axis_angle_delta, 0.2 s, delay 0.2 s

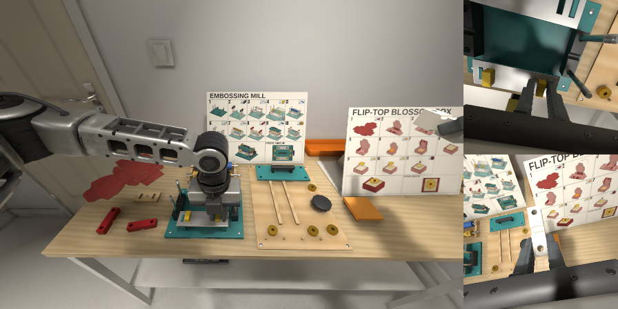R 368 -394 316, 63 0 -78, 0 -100 0, 20. L 354 36 67, 1 0 -100, -2 -100 0, 21. Base. Head 0 37. Camera 127 0 442, 80 0 -61, 0 -100 0

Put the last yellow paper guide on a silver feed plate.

right position: 0.0 0.0 0.0; gripper: 0.0
left position: 0.0 0.0 1.7; rotation: 0.16 0.98 -0.12 0.1
base: 0.0 0.0 0.0
head: -0.1 0.0
